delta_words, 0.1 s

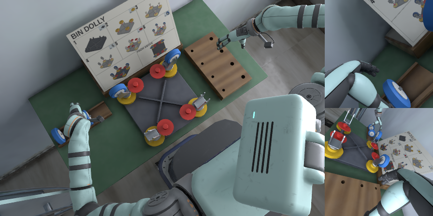R 284 902 509, 0 100 0, -100 0 1, 81, tips 13 -11 103, 21 89 104, 6 89 105. L -328 991 240, 0 100 1, 57 0 -82, 81, tips 13 11 103, 20 -89 104, 5 -89 105. Base. Camera 1089, 0 96 26, 100 0 0

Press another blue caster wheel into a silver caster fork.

R right 0 close 1t500500500i500500500m500500500 L right 0t500500500m500499500 B500500500
